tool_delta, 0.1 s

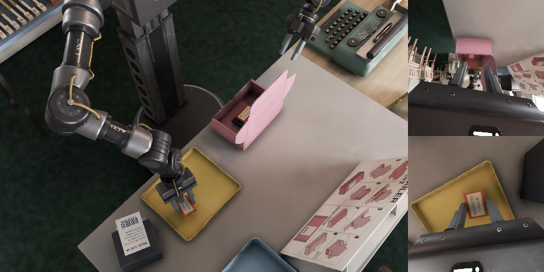R -128 1215 450, 17 95 -26, -85 0 -53, 44. L 227 1113 947, -45 67 -59, 70 -15 -70, 40. Camera 1270, -5 87 49, 100 6 0

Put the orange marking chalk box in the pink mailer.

R499498497501500498489 L500500500
